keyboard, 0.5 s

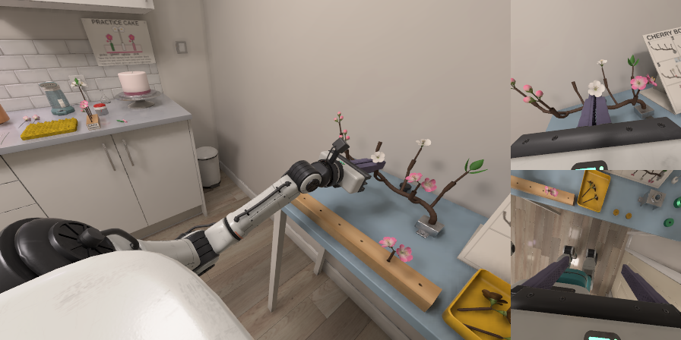R 278 98 -61, 0 100 0, 65 0 -76, 128. L 348 295 493, 91 11 41, 40 6 -91, 3. Base. Camera 446, 0 54 84, 100 0 0

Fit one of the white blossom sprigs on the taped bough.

L> a1 r6 s2 x3
